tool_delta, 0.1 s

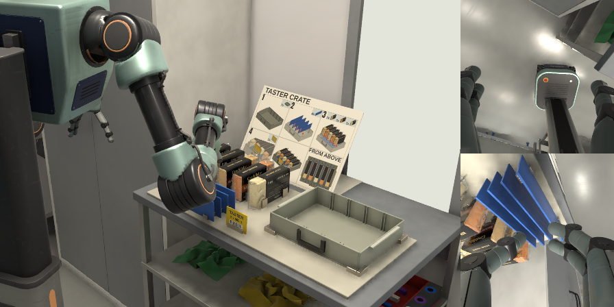R -82 676 1435, -14 88 46, -94 4 -35, 26, tips 0 -22 145, 12 21 146, -12 21 146. L -461 683 1720, -1 100 -1, 93 0 -36, 126, tips 0 75 145, 12 -74 147, -12 -74 147. Base. Camera 843, 0 40 92, 100 -1 0

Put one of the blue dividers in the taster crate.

R498515503492500490501t500500500i500500500m500500500 L500500500500500500500 B500500500
